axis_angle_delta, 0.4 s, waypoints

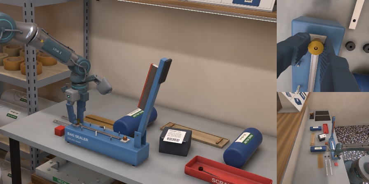R 450 -295 93, 0 0 -100, 93 -38 0, 23. Base. Camera -1102 -1032 854, 90 28 -34, 31 -95 4

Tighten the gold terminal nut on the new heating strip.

position: -0.1 -0.3 0.1; rotation: 0.00 0.00 -1.00 15.0; gripper: 0.0
base: 0.0 0.0 0.0
